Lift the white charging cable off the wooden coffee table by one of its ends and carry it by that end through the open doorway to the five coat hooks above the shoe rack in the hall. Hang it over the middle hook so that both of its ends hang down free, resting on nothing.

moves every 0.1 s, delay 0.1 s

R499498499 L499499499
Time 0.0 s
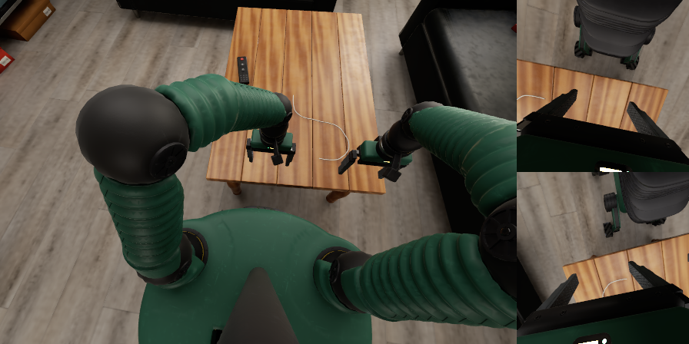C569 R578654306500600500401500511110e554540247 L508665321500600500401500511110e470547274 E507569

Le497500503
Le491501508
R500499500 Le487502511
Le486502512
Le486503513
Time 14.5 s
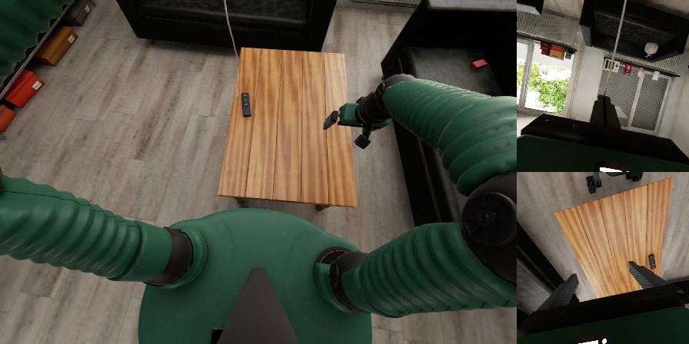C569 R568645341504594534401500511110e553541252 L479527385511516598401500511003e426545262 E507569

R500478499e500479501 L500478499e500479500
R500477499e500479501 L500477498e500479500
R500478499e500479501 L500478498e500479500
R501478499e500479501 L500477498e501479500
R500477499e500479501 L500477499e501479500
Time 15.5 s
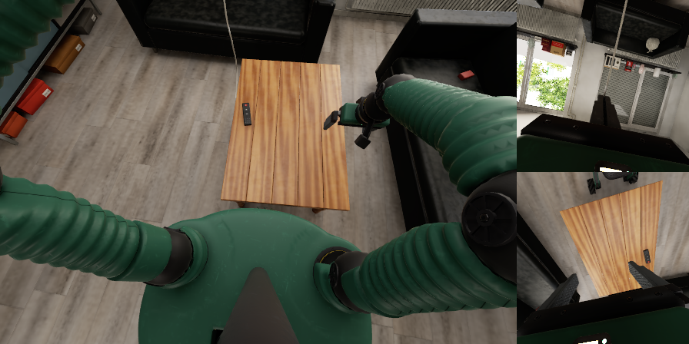C569 R568645341504594534401500511110e553541252 L479528385511515598401500511003e426545261 E507569

R500480499e501479502 L500480499e500479500
R500483499e501480504 L500483498e499479499
R500487499e500484503 L500486498e499484499
R500490499e500490502 L500489498e500490500
R500492499e500495500 L500493499e500495501
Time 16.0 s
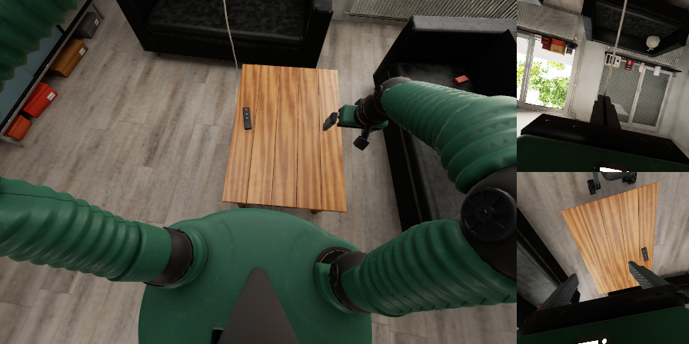C569 R568647342504594534401500511110e553541253 L479529385511515598401500511003e425546261 E507569

L500495499e500498501
Le501499500
hold
hold
hold
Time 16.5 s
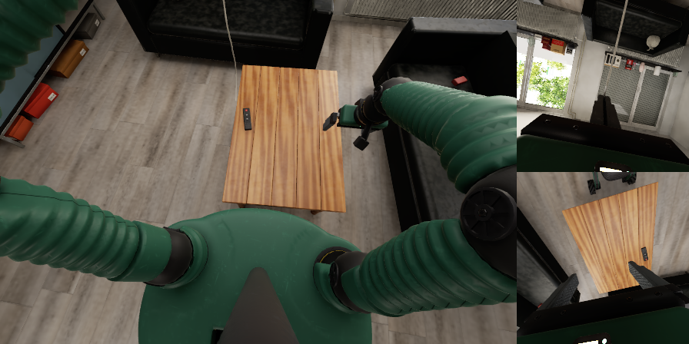C569 R568647341504594534401500511110e553541253 L479529385511515598401500511003e425546261 E507569

hold
E490498
E469494
E440489
E410484
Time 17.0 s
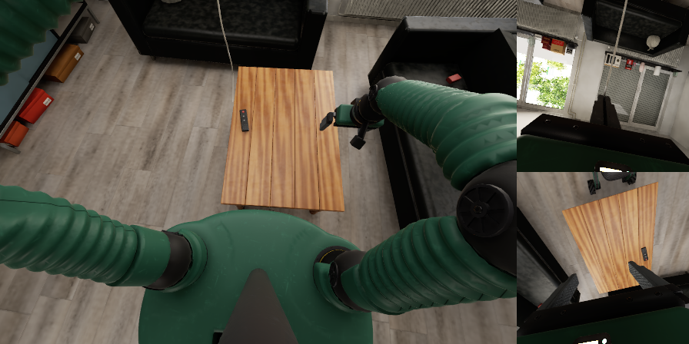C569 R560647346501594534400500504110e552542256 L468530382503515599400500503003e423546255 E502568

E384479
E362475
E348473
E341472
E343472
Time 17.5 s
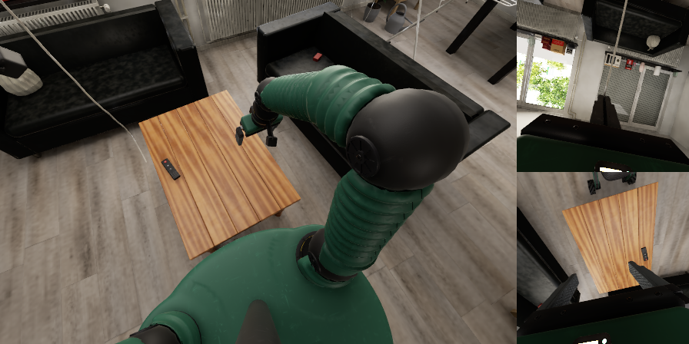C561 R474649356479594527421500439110e525544282 L380532325439515578421500439003e428548199 E463561

E353473
E370476
E394481
E424486
E456492
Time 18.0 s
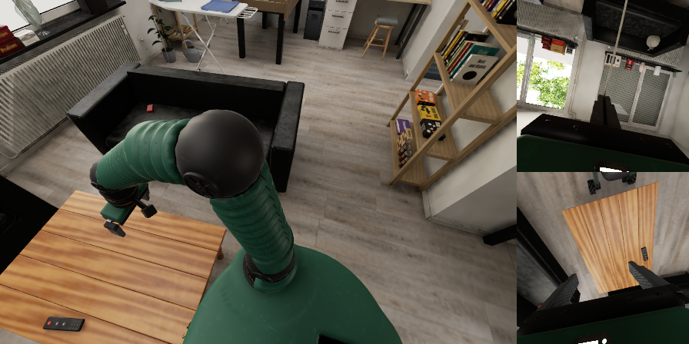C554 R401652309466594508478500402110e487546285 L348534226404515521478500402003e465550159 E423554

hold
hold
hold
hold
hold
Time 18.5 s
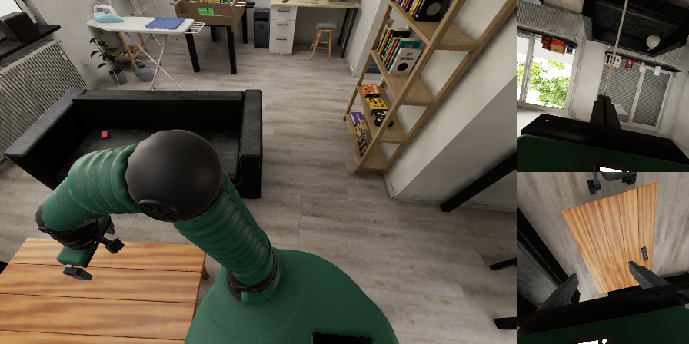C553 R390652293466594502494500400110e479547282 L351535202401515506494500400003e477551154 E414552

hold
hold
hold
hold
hold
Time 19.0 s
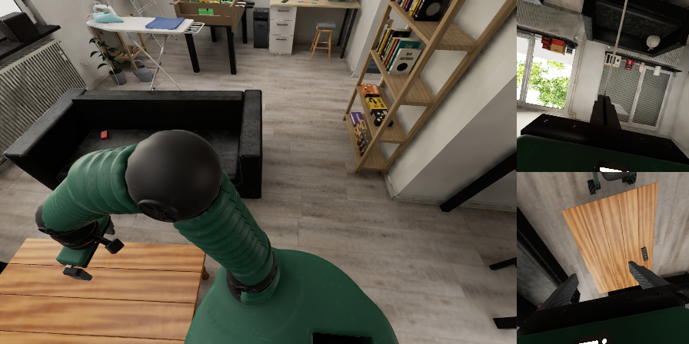C553 R390652293466594502494500400110e479547282 L351535202401515506494500400003e477551154 E414552

hold
hold
E506498
E525492
E554483
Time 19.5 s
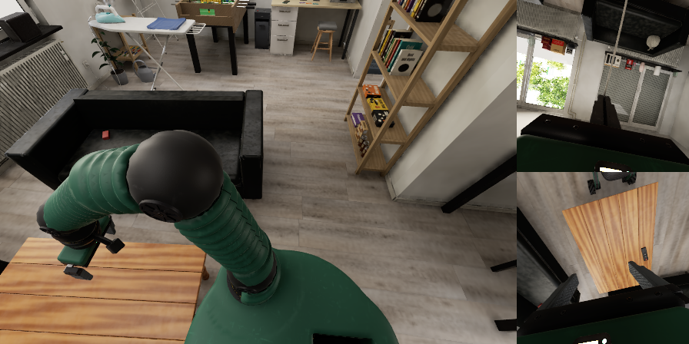C552 R391652294466594503492500400110e480547282 L350535204402515508492500400003e476551154 E415552

E586474
E614465
E636458
E650454
E654453
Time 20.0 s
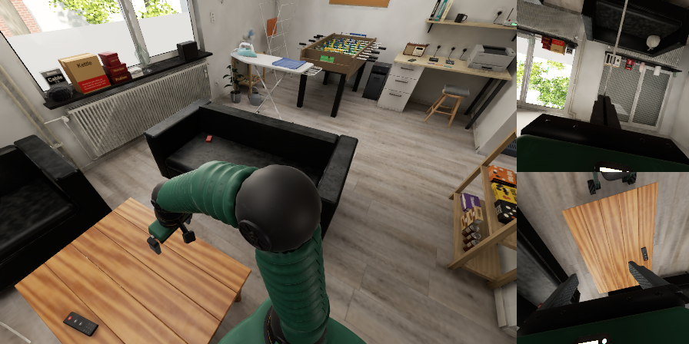C543 R441656340472594520441500419110e510550284 L359538285420515558441500419003e440554177 E446542

E647454
E632459
E608466
E578476
hold
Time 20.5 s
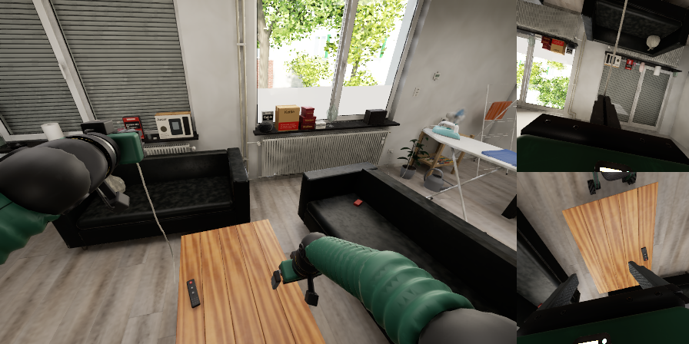C529 R536661349495594534401500484110e546556259 L440544367484515597401500484003e421560233 E491528

hold
hold
hold
hold
hold
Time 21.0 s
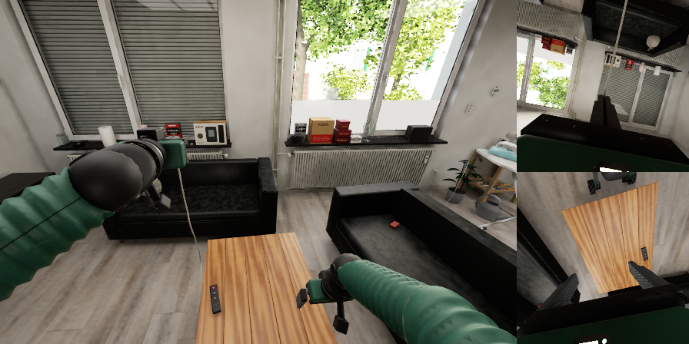C528 R545662346497594534400500491110e548556256 L449544370491515598400500490003e421560238 E495527

hold
hold
hold
B499497497
B494490490
B488480480
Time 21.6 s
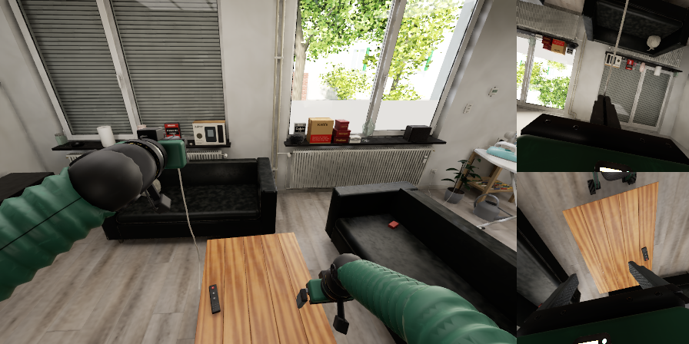C528 R545662346497594534400501491110e549556256 L449544370491516598400500491003e422560238 E495527

B482470469
B477461460
B472454454
B469450449
B467448446
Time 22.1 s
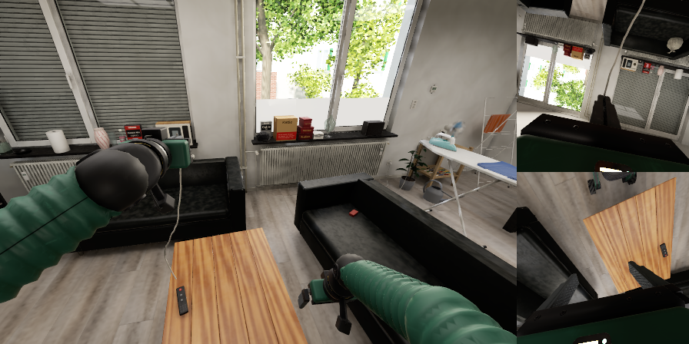C528 R547662346497594534400500491110e547556258 L451544370491516598400500491003e421560238 E495527

B467448445
B468450447
B470454451
R497498499500501500500 B474459457
B479466465
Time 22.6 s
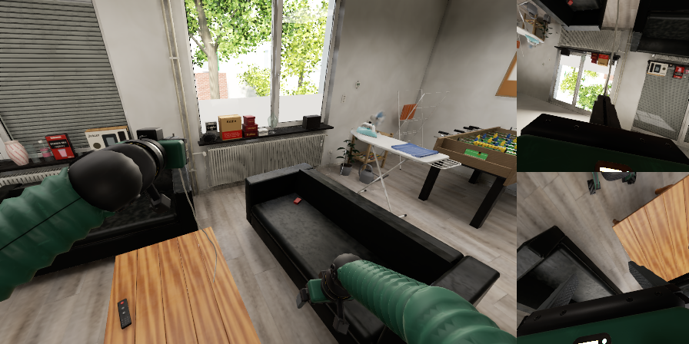C528 R544662346496594534400500490110e543556258 L449544370490515598400500490003e417560238 E495527

B485475474
B491485484
hold
B502496496
B506491491
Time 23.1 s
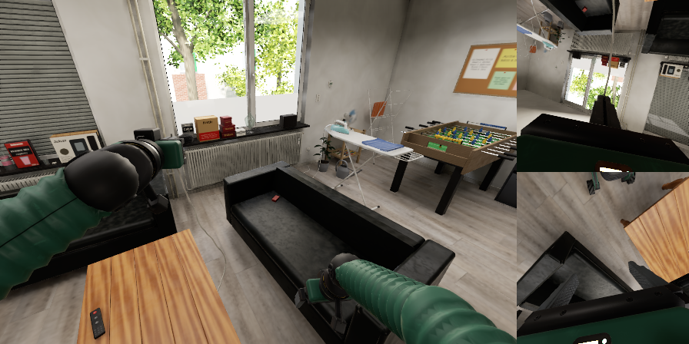C528 R542662346496594534400499491110e545556257 L447544370490515598400500490003e418561238 E495527

B509483485
B512476479
B515470474
B517464469
B519460464
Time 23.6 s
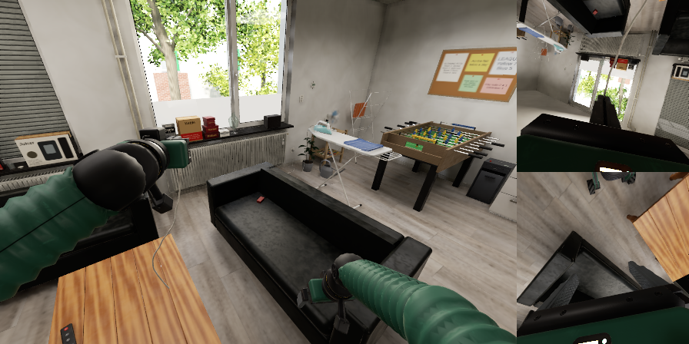C528 R546662346497594534400500492110e550556257 L451544371491515598400500491003e424560239 E495527

B521456459
B523452455
B525447452
B526444449
B527441446
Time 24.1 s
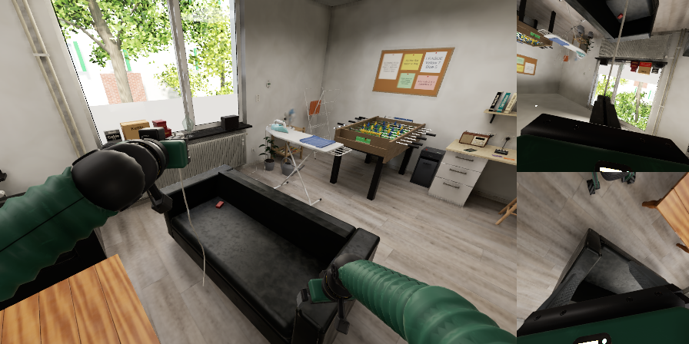C528 R546662346497594534400500491110e551556256 L450544370491516598400500491003e424560238 E495527

B528438444
B529437443
L503498497 B529437442
B529437442
B528437443
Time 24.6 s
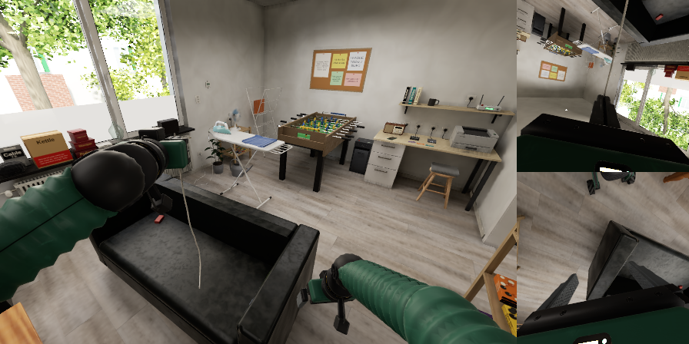C528 R545662346497594534400500491110e545556254 L450544370491516598400500490003e419560234 E495527

B528438445
B527441446
B526443448
B525446451
B524450455
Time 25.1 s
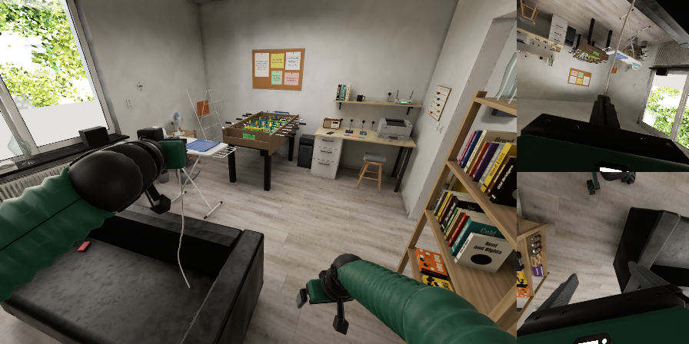C528 R544662346497594534400500491110e548556255 L449544370490516598400500490003e421560237 E495527

B521455459
B519460463
B517465467
B515471473
B512476478
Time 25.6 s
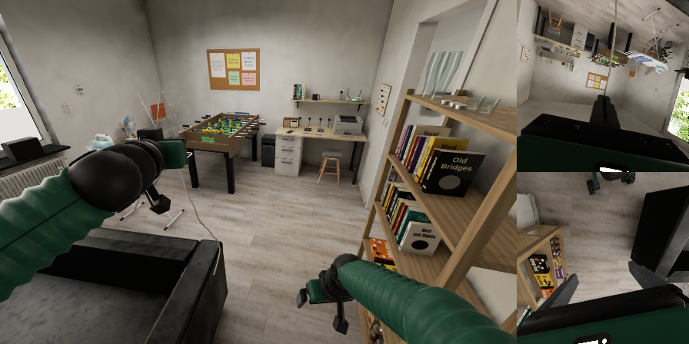C528 R544662346496594534400499491110e545556255 L449544370490516598400500490003e418560236 E495527

B508482484
B505489490
B503495495
B503499498
B506500499
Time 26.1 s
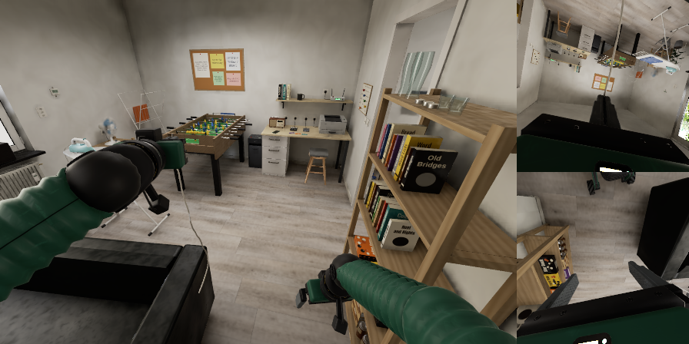C528 R543662346497594534400500491110e546556256 L448544370490515598400500490003e419560238 E495527

B512499498
B518498497
B523497495
B528497494
B533497493
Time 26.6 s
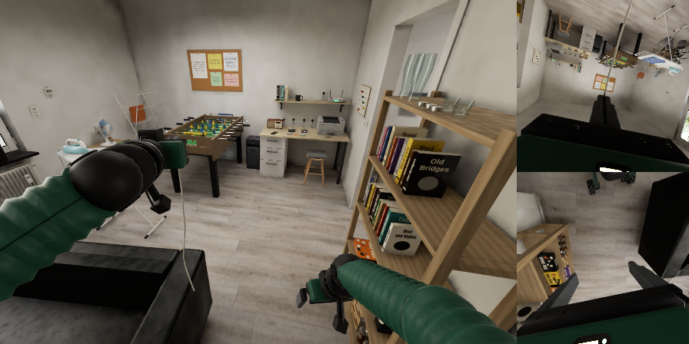C528 R545662346497594534400500491110e548556257 L449544371491515598400500491003e422560239 E495527

B538496492
B543496491
B547495490
B551495489
B554494489
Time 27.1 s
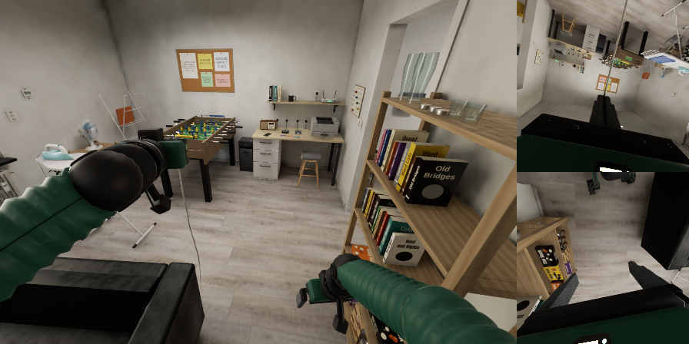C528 R545662346497594534400500491110e549556254 L449544370491515598400500490003e422560236 E495527

B558494488
B561493487
B563493487
B566493486
B568493485
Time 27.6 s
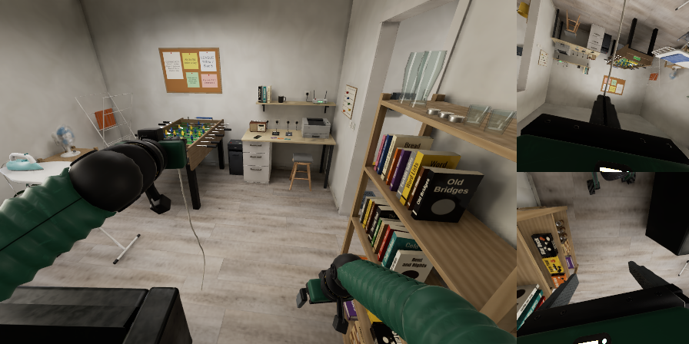C528 R545662346497594534400500491110e549556257 L449544370491515598400500490003e422560239 E495527

B569492485
B570492486
B571492485
B571492485
B571492485
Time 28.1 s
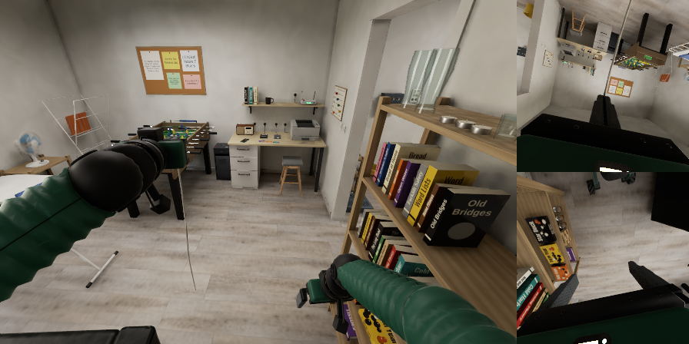C528 R545662346497594534400500491110e548556252 L449544370491515598400500490003e422560234 E495527

B571492485
B570492485
B568492486
B566493486
B564493486
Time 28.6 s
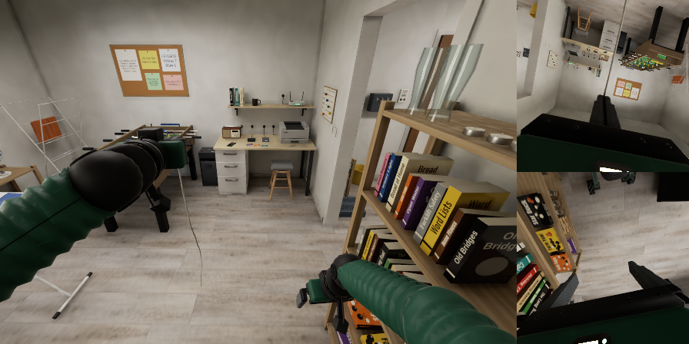C528 R545662346497594534400500491110e548556252 L449544370491516598400500490003e421560233 E495527

B562493487
B559494488
B555494488
B551494489
B547495490
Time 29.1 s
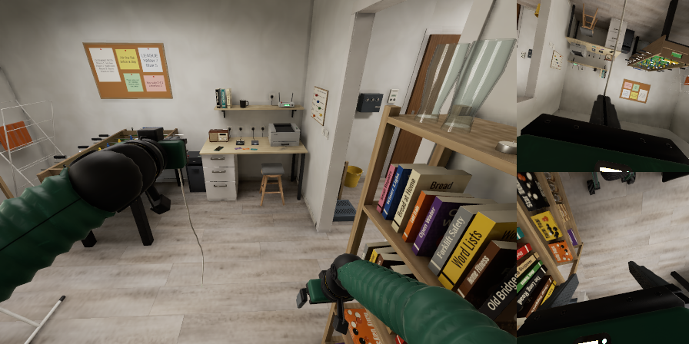C528 R545662346497594534400500491110e548556253 L449544370491516598400500490003e421560234 E495527

B543496491
B539496492
B534496493
B529497494
B524498495
